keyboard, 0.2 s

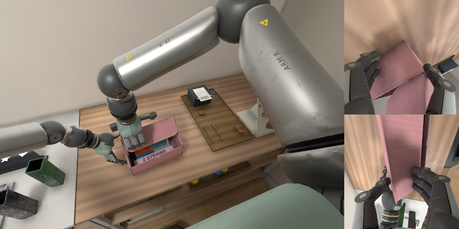R -152 513 342, -8 98 18, 42 19 -88, 48, tips 0 -34 145, 23 32 147, 0 32 147, -23 32 147. L -222 650 366, 52 81 26, 17 -39 91, 101, tips 0 60 145, 23 -59 147, 0 -59 147, -23 -59 147. Base. Head -20 48. Camera 1572, 0 75 67, 100 0 0

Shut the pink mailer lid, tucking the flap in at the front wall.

R> d4 f23 s8 i4 j1 x1 L> x1
